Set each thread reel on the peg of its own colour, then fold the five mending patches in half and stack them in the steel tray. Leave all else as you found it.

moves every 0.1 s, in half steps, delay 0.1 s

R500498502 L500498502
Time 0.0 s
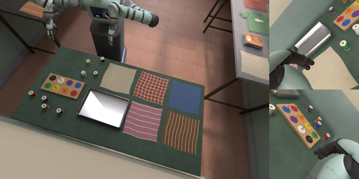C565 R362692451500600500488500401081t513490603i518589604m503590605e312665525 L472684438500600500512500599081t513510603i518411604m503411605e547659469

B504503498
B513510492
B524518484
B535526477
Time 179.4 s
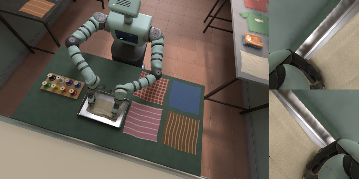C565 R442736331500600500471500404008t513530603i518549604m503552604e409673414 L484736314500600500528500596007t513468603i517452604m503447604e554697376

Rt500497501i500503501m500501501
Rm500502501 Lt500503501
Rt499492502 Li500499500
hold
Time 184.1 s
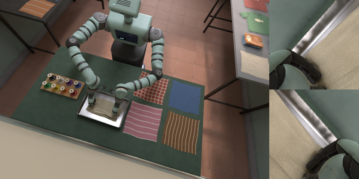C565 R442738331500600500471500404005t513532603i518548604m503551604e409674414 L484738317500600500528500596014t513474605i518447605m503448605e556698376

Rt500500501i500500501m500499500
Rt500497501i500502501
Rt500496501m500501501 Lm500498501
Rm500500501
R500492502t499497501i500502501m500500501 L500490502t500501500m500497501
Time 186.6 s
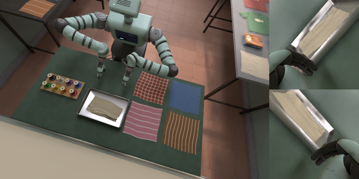C565 R455723385499600497469496405055t513505605i518573605m503573605e395652430 L501723370499600496532504595054t512494605i518427606m503427605e582688378

R504500514i500501500
L501498504
hold
R500498500
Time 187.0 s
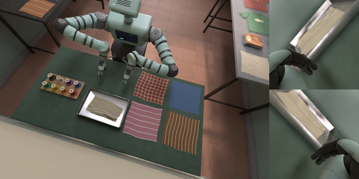C565 R455723389499600496469496405058t513504605i518574605m503574605e396652429 L501724373499600496532504595057t512495605i518426605m503426605e582688378

hold
hold
R500498502
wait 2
R500498502
B499506500
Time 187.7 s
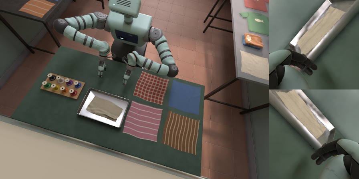C565 R455724388499600496469496405058t513504605i518575605m503574605e396652429 L501724373499600496532504595057t512495605i518426605m503426605e582688378

B498516500
R506496501 B497528500
B496538501
B495547501
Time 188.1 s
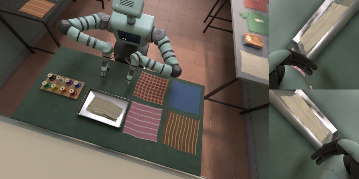C565 R464724387499600496469496405058t513504605i518575605m503574605e403652428 L510723372500600496532504595057t512495605i518426605m503426605e589688377

B494554501
B493560501
B492563501
B492564501
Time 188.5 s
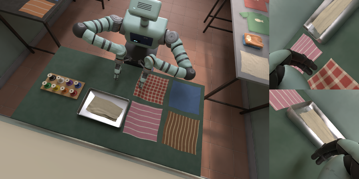C565 R489724383499600496469496405058t513504605i518575605m503574605e426652424 L535724368499600496532504595057t512495605i518426605m503426605e612688374

B493563501
B493559501
B494553501
B495546501
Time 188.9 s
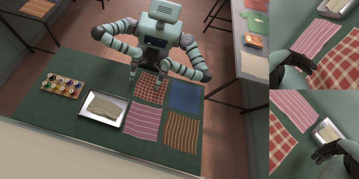C565 R517724379498600496470496405058t513504605i518575605m503574605e454652420 L563724363499600497531504595057t512495605i518426605m503426605e640688370

B496537500
B497527500
B498516500
hold
